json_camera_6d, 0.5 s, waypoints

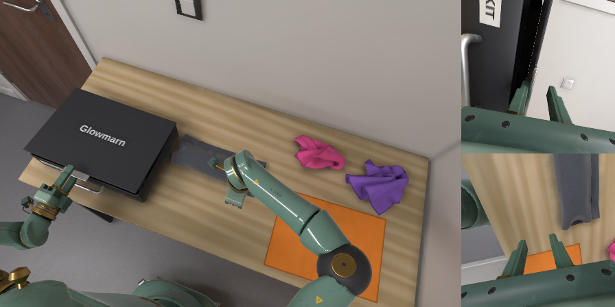R 24 121 897, -2 41 91, 35 -85 39, 39. L -490 57 958, 36 -82 43, 3 -46 -89, 32. Base. Camera 1838, 2 -41 -91
{"right": {"position": [0.024, 0.121, 0.897], "rotation": [-0.935, -0.330, 0.129, 0.354, -0.852, 0.387], "gripper": 0.039}, "left": {"position": [-0.490, 0.057, 0.958], "rotation": [-0.931, -0.335, 0.145, 0.026, -0.456, -0.890], "gripper": 0.032}, "base": [0.000, 0.000, 0.000]}

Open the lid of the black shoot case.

{"right": {"position": [0.025, 0.121, 0.897], "rotation": [-0.935, -0.330, 0.129, 0.354, -0.851, 0.387], "gripper": 0.039}, "left": {"position": [-0.489, 0.054, 0.952], "rotation": [-0.934, -0.328, 0.142, 0.028, -0.463, -0.886], "gripper": 0.032}, "base": [0.000, 0.000, 0.000]}
